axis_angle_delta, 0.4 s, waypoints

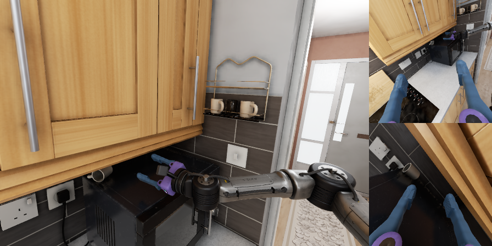R 702 -305 75, 100 4 0, 3 -81 59, 60. L 316 354 215, 69 -70 -19, -71 -70 0, 100. Camera 306 40 332, 59 -78 -20, -79 -61 5

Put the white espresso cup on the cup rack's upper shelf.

right position: 7.8 5.1 -1.5; rotation: -0.92 -0.10 0.39 20.3
left position: 0.0 0.0 0.0
